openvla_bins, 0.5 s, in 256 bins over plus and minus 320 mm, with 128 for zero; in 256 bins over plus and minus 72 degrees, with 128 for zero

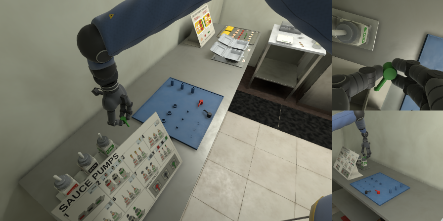R -190 36 683, 1 64 77, 34 -72 60, 12, tips 0 -18 175, 15 17 178, -15 18 178. Base. Camera 729, 1 -67 -74

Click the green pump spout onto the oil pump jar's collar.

106 141 108 129 109 106 0 128 128 128 128 128 128 128 128 128 128 128 128
